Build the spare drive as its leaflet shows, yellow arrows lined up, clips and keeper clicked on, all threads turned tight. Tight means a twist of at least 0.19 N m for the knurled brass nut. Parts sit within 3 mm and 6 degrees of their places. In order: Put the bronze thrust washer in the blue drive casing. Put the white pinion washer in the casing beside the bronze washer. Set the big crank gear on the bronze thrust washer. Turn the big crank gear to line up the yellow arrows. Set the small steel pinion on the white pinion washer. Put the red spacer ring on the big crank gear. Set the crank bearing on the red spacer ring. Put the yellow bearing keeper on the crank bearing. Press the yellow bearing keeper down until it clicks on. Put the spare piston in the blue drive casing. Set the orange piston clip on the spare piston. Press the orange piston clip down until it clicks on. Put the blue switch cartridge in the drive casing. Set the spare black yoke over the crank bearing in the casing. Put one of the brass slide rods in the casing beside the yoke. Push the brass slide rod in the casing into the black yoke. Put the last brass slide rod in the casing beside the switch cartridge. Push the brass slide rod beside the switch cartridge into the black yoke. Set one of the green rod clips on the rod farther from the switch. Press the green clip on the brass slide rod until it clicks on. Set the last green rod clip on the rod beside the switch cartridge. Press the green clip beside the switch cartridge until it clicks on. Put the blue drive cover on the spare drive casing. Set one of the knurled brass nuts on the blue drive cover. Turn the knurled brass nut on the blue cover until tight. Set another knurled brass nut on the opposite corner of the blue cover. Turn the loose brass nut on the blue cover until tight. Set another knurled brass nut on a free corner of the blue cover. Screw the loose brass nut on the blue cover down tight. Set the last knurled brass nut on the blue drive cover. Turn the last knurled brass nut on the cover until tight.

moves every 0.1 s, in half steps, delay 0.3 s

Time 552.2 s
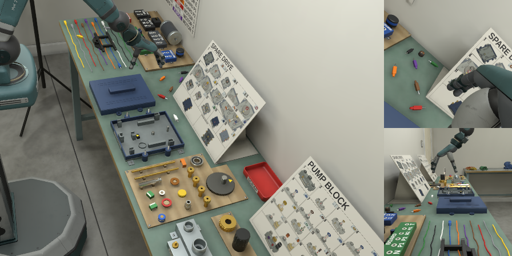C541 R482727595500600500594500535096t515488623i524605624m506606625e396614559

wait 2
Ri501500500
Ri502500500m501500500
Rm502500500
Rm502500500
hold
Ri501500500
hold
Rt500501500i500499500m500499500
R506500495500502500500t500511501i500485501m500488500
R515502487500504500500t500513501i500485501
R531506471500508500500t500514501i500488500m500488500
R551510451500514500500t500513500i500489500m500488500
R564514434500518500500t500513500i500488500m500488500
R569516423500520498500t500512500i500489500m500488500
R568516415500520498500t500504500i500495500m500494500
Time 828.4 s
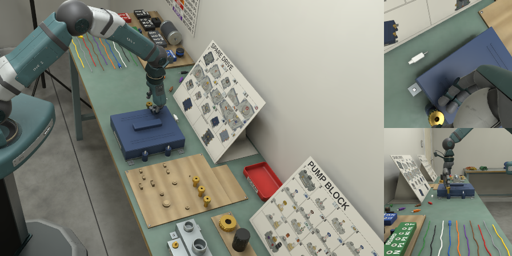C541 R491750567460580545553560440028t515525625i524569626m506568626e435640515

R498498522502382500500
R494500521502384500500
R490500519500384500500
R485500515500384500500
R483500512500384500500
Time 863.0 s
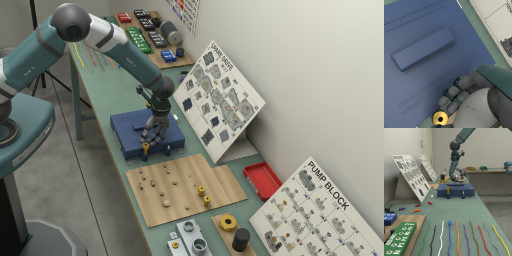C541 R490750513461580454552560561027t515525624i524568625m506568625e437631494

R471500487500386500500
R476500478500386502500
R483500470500384500500
R493500465500386500500
R502500464500386500500
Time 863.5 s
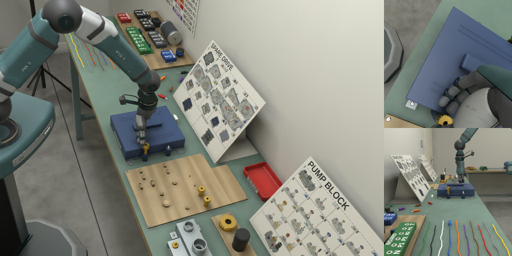C541 R485750510520580443474560576027t515525624i524568625m506568625e430626495

R515500466500386500500
R523500472498386502500
R530500479500392502500
R524502498500428500500
R513504513500478500500
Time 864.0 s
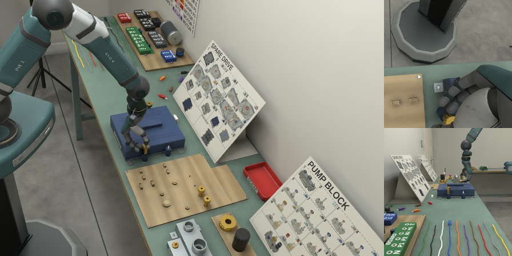C541 R488750504558580482424561524027t515525624i524568625m506568625e427623491

R496504518500540500500
R486502517500588498500
R482502524500612498500m499501501
R487500529500616500500
R497500532500616498500
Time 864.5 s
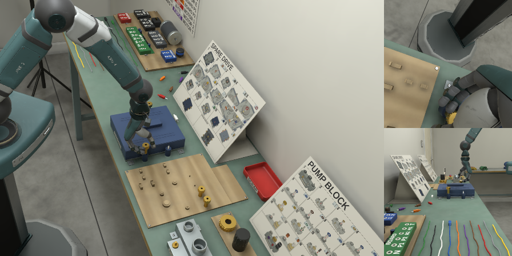C541 R491751504560580494420560507027t515525624i524568625m507567625e429624490

R509502531500618498500m498502501
R519504526500618498500
R524504518500618498500
R519502508500618498500
R518500500500618498500m499497500
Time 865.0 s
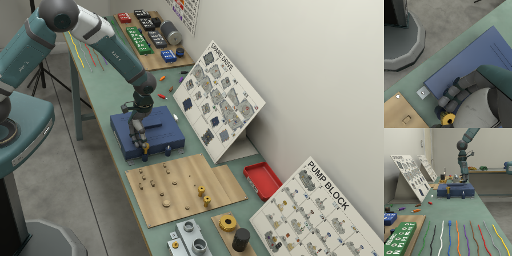C541 R486750509526580445465560572029t515525624i524568625m507571626e430626495

R518500494500620498500m499496499
R515500490500618498500m499494499
R509500487500618498500m500493499
R505500485500618500500
R503500486500618500500i499500500m500493498
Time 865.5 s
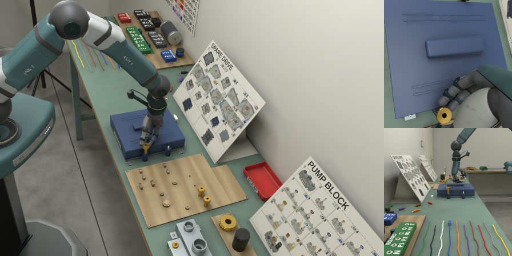C541 R489751510466580450545561566030t515525624i524568625m506572626e436631494

R498502484500618500500i499499500m500492498
R494502482500618500500m500493498
R492500483500618500500i499498500m501494498
R487500485500618502500
R483500488500618502500i499497499m500494497
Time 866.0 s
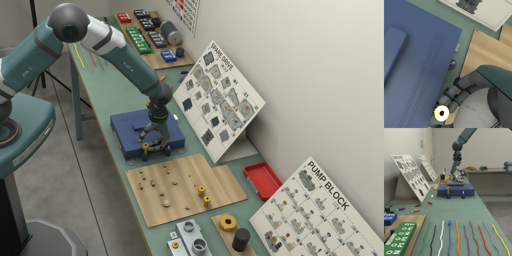C541 R490751510440580504580560495029t515525624i524570626m506569626e437630489

R477498492500616502500i499496499
R474498499500618500500
R475500506500618500500i498495499m500501500
R479502514500618502500i498493499m500505502
R484502524500616502500
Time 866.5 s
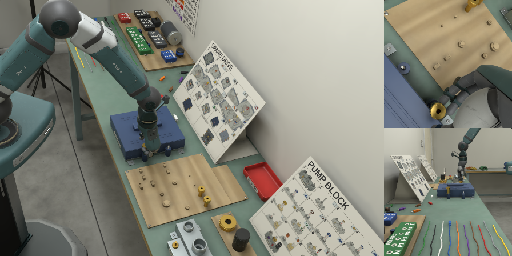C541 R488750509479580557528560425027t515525624i524572626m506563623e430624486

R493500529500616500500i499492499
R501500530500618500500
R511500529500610500500i500492499
R512500519500570500500i500492499
R509500509500528500500i500492498
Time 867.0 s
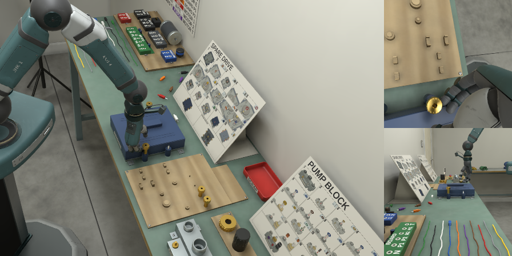C541 R486751513533580550456560433029t515525624i523571626m506568625e427622489

hold
Ri501493498
R504498502
R496496504502498498500
R488496503502490498500
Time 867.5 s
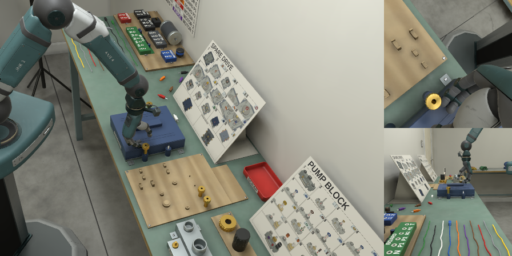C541 R488751515550580532432560457028t515525624i523568625m506568625e427623493

R485496489500452500500
R487498473500410500500i500500501
R496500462500390500500i500505501
R506500461500386500500i500505501
R517500466500386500500i500504501
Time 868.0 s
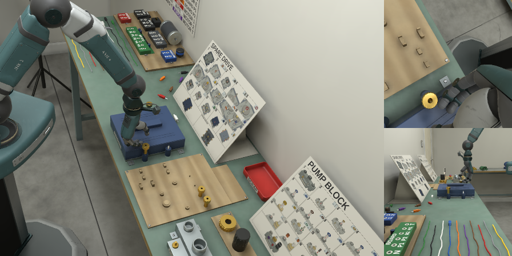C541 R485750515542580543444560443025t515525624i524562624m506568625e425622492

R524500476500386500500
R531500485500384500500i500501500
R532500495500384500500
R531500505500384500500
R527500513500384500500
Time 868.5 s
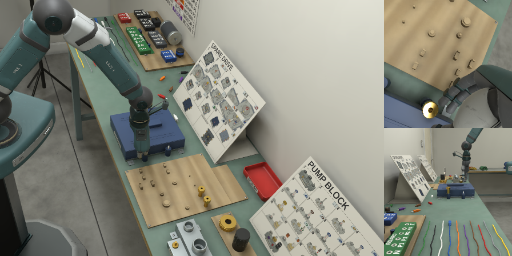C541 R487750507478580556528560425028t515525624i524568626m506568625e430624485

R520498520500386500500
R512498525500386500500
R505500528502386498500
R499500526502386498500
R492500525500384500500
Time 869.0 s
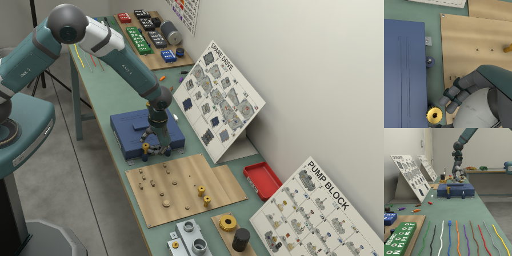C541 R492750508440579510578561486028t515525624i524568625m506568625e437630488

R486500523500384500500
R480500520500386500500
R473500513500386500500
R470498503500386500500
R471498495500386500500
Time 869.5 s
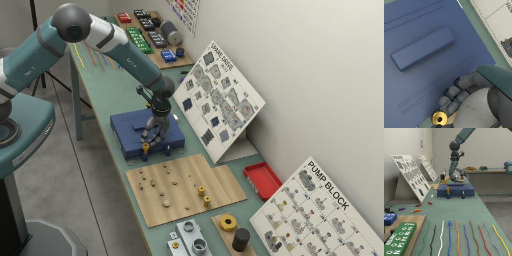C541 R491750512457580458557560556028t515525624i524568625m506568625e438632493

R473500487500386500500
R476500478500386500500
R483500470500386500500
R493500465500386502500
R502500464498386502500
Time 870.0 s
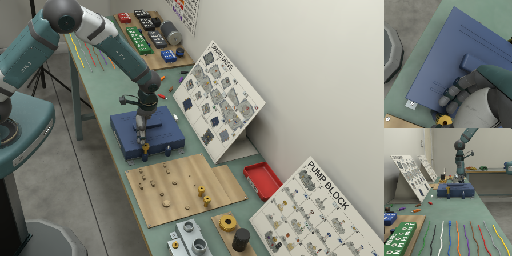C541 R486750511514580442482560578028t515525624i524568625m506568625e432628496

R513500467500386500500
R523500472500386500500
R530500479500392500500
R526502495500430500500
R513506511500476500500
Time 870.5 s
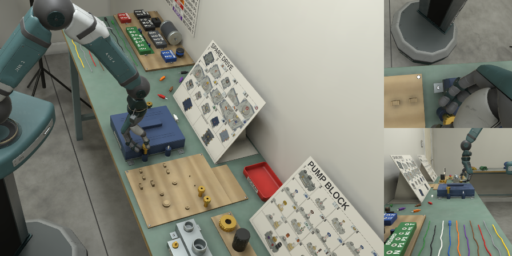C541 R489750504559580488422560516028t515525624i524568625m506568625e427623490

R496504518500538500500
R484502518500588500500
R482500524500612500500
R487500529500616500500m499502501
R497500532500618498500
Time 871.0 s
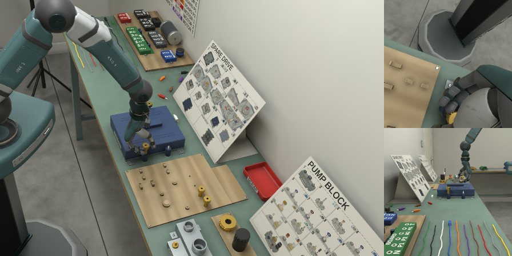C541 R490751504559580489421560515027t515525624i524568625m507567625e429624491

R509502531500618498500
R516502525500618498500m498500500
R520502516500618498500m497498500
R519500508500620498500
R520500502500620498500m499496499
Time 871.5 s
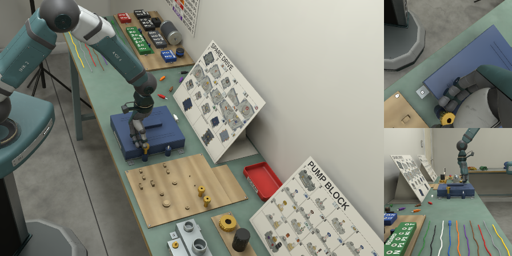C541 R487751509526580446464560571029t515525624i524568625m507571626e431626495

R520502494500618498500
R515502490500618498500m500494499
R509500487500618498500m500494499
R505500485500618500500m500494499
R500500484500618500500i500499500m500494498
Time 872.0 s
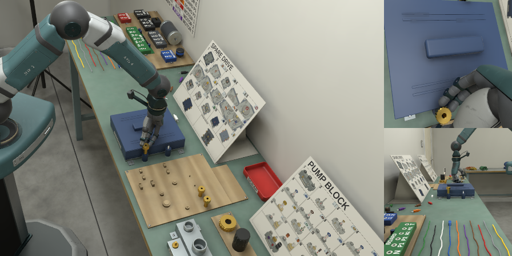C541 R489751510466580450544560566030t515525624i524569625m505571626e436631494

R498500484500618500500m500494498
R494500484500616500500m501494498
R492500483500616500500i499497500
R488500483500618500500m500494498
R483500488500618502500m500494498
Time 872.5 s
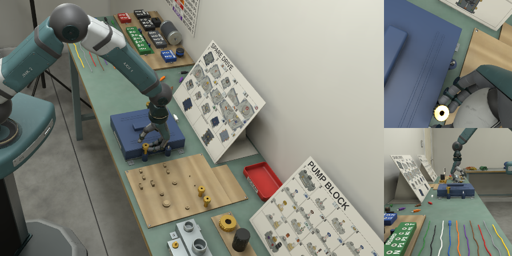C541 R490751510441580510579560487030t515525624i525570626m506570626e436629489

R477498492500618502500i498496499
R474498499500618502500
R475500508500618502500i498495499m500501501
R477502514500616502500i499493499m500504501
R484502522500616500500m500504501
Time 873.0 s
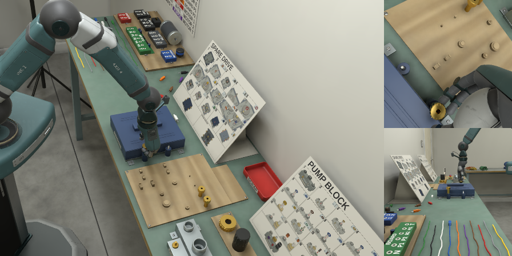C541 R488751509480580557528560425027t515525624i524571626m507564624e431624486

R493500529500616500500i499492498
R501500530500616500500i499492498
R511500529500610500500i499491498
R512500519500572500500i500491498
hold
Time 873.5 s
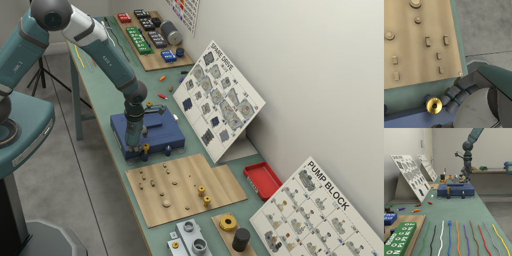C541 R486751513533580550456560433029t515525624i523571626m507568625e427622489

hold
R504498502i500492499
hold
R496496504
R488496503500490498500
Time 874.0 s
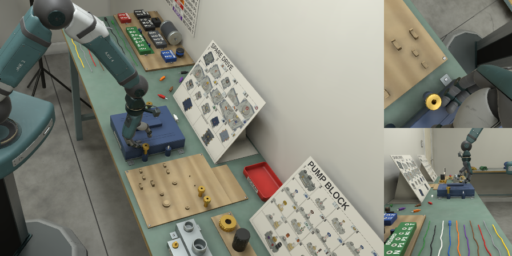C541 R488751515550580532433560457028t515525624i523569625m507568625e427623493

R485496493500450498500i501494498
R486498477500410500500i501501500
R491500467500390500500i501506501
R499500466500384500500i500506501
R509500469500384500500i500504501
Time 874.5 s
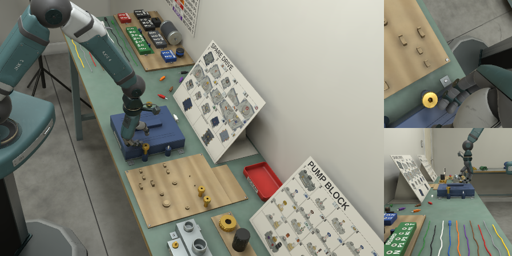C541 R485751515542580543445560442024t515525624i524561624m507568625e426622492

R517500472500384500500
R524500476500384500500
R527500483500382500500
R529500491500382500500
R530500499500384500500
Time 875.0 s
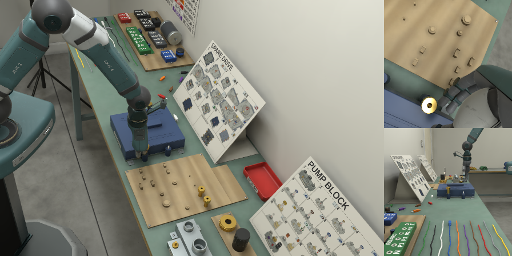C541 R485751507478580556529560426027t515525624i524568625m507568625e429623485

R529500507500384500500
R525500514500384500500
R522500520500384500500
R514500525500384500500
R507500527500384500500
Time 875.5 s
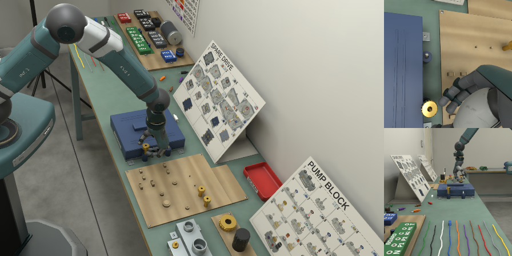C541 R491751505441580515577560480027t515525624i524568625m507568625e436628486

R501498528500384500500
R494500525500384500500
R490500523500384500500
R484500520500384500500
R479498514500384500500
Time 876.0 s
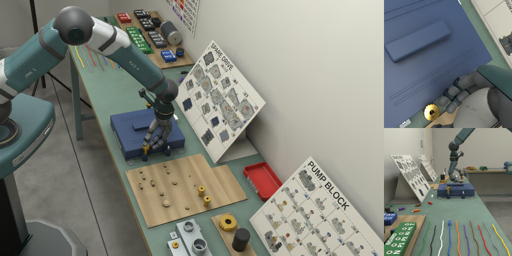C541 R494751509458580457555561557027t515525624i524568625m507568625e439633492

R475500508500384500500
R474500503500384500500
R475500494500384500500
R477498490500384500500
R482500484500386500500
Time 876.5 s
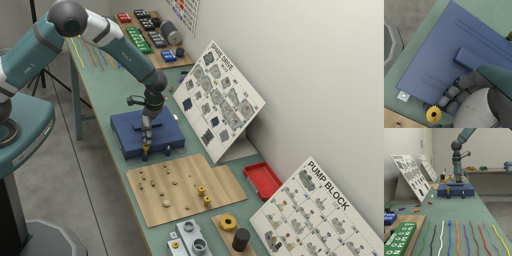C541 R491751513517580442478560577027t515525624i524568625m507568625e435630497

R486500481500386500500
R492500477500384500500
R500500478500390500500
R511502489500432500500
R520504500500482500500
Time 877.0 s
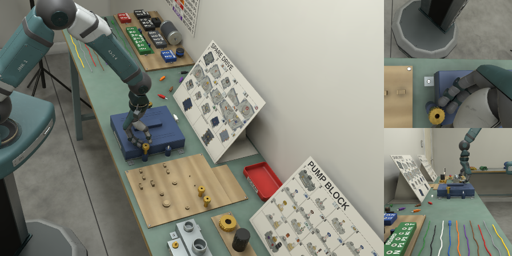C541 R488751511560580492421561511027t515525624i524568625m507568625e427624494

R517502506500540500500
R513502507500586500500
R513504507500608500500
R513504507500614498500m500496500
R513504505500614498500m500494500
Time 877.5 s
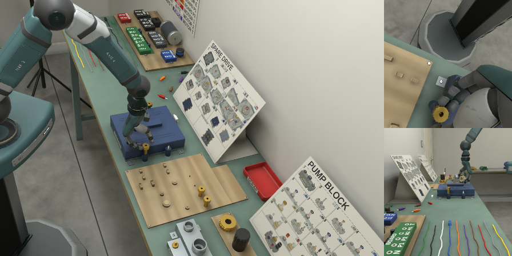C541 R489751510559580492420560510030t515525624i524569626m507572625e428624493

R514504503500614498500
R514506499500614498500i499499500m499493500
R514506495500616498500m499492500
R513506493500614498500i499499499m499491499
R511506489500614498500
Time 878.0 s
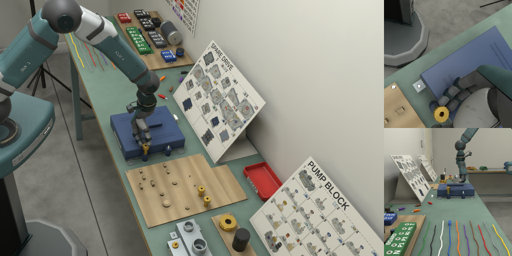C541 R490750510525580445465560572030t515525624i524569626m507572626e432628496

R509506487500614500500m499490499
R507506485500614500500m499489499
R505506485500614500500i500499500m499488498
R501502488500616500500
R497500490500616500500m500491497
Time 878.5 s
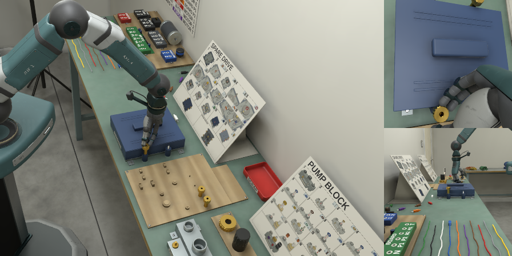C541 R490751510468580449542560568030t515525624i524570625m506570627e436631494

R495500488500614500500i499497500m500490496
R495500488500614502500i499496500
R493500491500606502500
R491500493500570502500
Rm500489496
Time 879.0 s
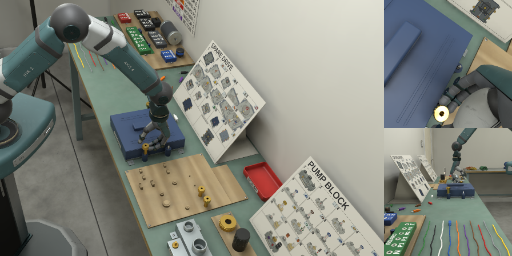C541 R490751510440580500580560500029t515525624i524569626m506570626e437630489

hold
Rm499489495
R492500501m499489495
R498502500500502502500i500497499
R504504498500504502500
R508506495m500489496
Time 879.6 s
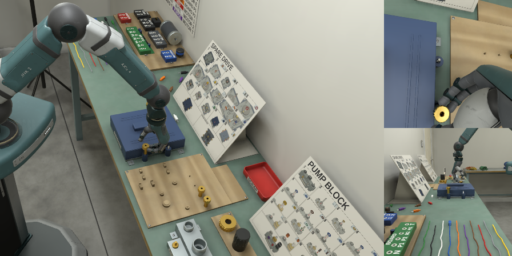C541 R490751510443580518577560477029t515525624i524569626m506570626e436629488

R510508495
R506510497500502500500i500501500m500493497
R498510500i500502501m500496498
R492510503500500500500m500500499
R488508503m500502501
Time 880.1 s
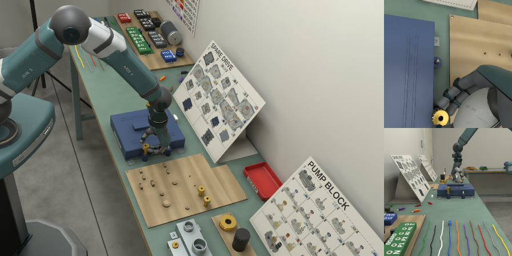C541 R492753509443580518576560475024t515525624i524566625m506562623e438631488

R490506503m500504502
Rm500504503
Rm500504502
hold
Rt500507500i500494500m500497501
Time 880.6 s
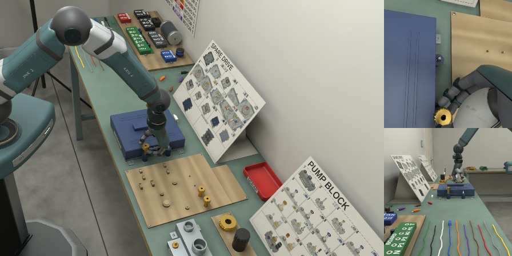C541 R490755510443580519576560475025t515525624i524568626m506564623e438631489

Rt500511500
Rt500505500i500493500m500495500
Rt500502499i500498499m500498499
Rt501515495i499493497m500492496
Rt503529489i498487495m499487494
R500500500500502500500t504537484i497483494m499482492
